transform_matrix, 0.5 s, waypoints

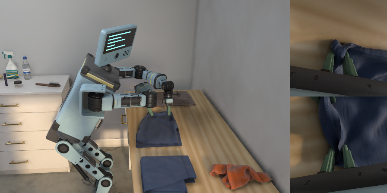R 441 105 838, 40 -19 -89, 0 -98 21, 20. L 568 109 837, 4 -19 -98, 1 -98 19, 20. Base. Camera 187 -1794 1772, 10 92 -38, 99 -10 1
right matrix: 0.914 -0.001 0.405 0.441 0.083 -0.978 -0.189 0.105 0.396 0.207 -0.895 0.838; gripper: 0.020
left matrix: 0.999 0.009 0.043 0.568 0.017 -0.982 -0.188 0.109 0.040 0.189 -0.981 0.837; gripper: 0.020
base: 0.000 0.000 0.000

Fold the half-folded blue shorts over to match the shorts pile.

right matrix: 0.914 0.000 0.405 0.441 0.123 -0.953 -0.278 0.099 0.386 0.303 -0.871 0.839; gripper: 0.010
left matrix: 0.999 0.009 0.042 0.568 0.021 -0.959 -0.283 0.102 0.037 0.283 -0.958 0.835; gripper: 0.010
